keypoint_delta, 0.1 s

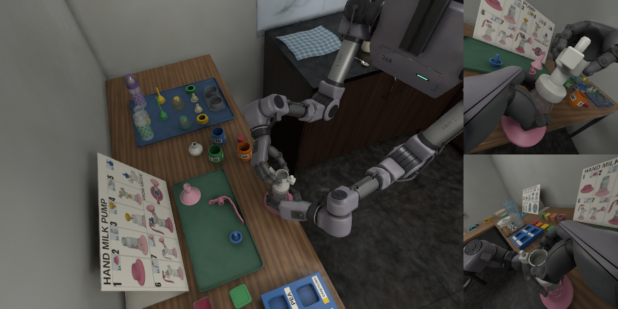R 107 743 477, 64 58 -50, -61 -1 -79, 34, tips 14 22 124, 23 70 125, 5 71 125, -12 64 122, -32 67 109. L 111 850 481, -24 42 87, 96 0 27, 45, tips 14 -18 124, 23 -77 125, 5 -80 125, -11 -40 62, -27 -38 56. Base. Camera 1733, -6 79 61, 100 7 0

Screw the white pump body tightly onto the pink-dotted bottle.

R504500505484499476497500503t506544481i498474491m500484494r500493498l498497500 L505500501482500498493500493t500500500i500500500m500500500r500500501l500500500
